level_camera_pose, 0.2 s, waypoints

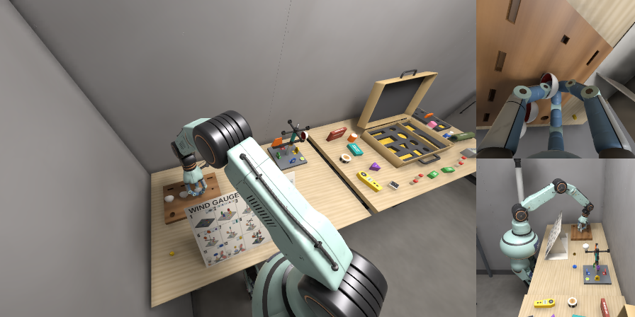R -194 711 358, 11 95 -31, 31 -32 -89, 3, tips 0 -8 146, 9 6 145, -8 6 146. Base. Camera 771, 0 78 62, 100 0 0
R451678340511595469531468411003t500500500i500500500m500500500 B500500500

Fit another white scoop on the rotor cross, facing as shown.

R451673340511595469530468410000t500507496i492494495m510493494
